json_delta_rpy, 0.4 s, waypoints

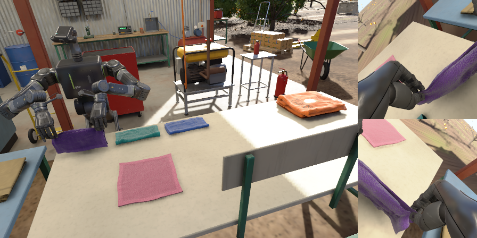R 567 -117 939, -1 6 -100, 98 20 0, 0, tips 15 34 124, 21 49 125, 4 49 127, -12 47 121, -28 86 110. L 569 101 939, -1 -7 -100, -98 22 -1, 1, tips 14 -35 125, 22 -52 126, 4 -52 126, -12 -47 122, -28 -49 110. Base. Camera 1656 297 1516, -85 20 -48, 26 96 -6

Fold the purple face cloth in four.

{"right": {"position": {"x": -0.5, "y": -0.2, "z": 8.1}, "rotation": {"roll": 0.2, "pitch": 0.3, "yaw": 0.4}, "thumb": {"thumb_x": 6.0, "thumb_y": 42.0, "thumb_z": -24.0}, "index": {"index_x": -3.2, "index_y": -25.8, "index_z": -14.3}, "middle": {"middle_x": 1.4, "middle_y": -14.6, "middle_z": -8.6}, "ring": {"ring_x": -0.1, "ring_y": 0.4, "ring_z": 0.2}, "little": {"little_x": 0.0, "little_y": 2.4, "little_z": -1.0}}, "left": {"position": {"x": -1.6, "y": 0.5, "z": 7.5}, "rotation": {"roll": 0.0, "pitch": 0.1, "yaw": 0.2}, "grip": 0.00, "thumb": {"thumb_x": 7.7, "thumb_y": -45.9, "thumb_z": -26.5}, "index": {"index_x": -4.1, "index_y": 27.4, "index_z": -13.6}, "middle": {"middle_x": 0.8, "middle_y": 12.9, "middle_z": -7.0}, "ring": {"ring_x": 0.0, "ring_y": 0.1, "ring_z": 0.0}, "little": {"little_x": 0.1, "little_y": -0.9, "little_z": 0.0}}}
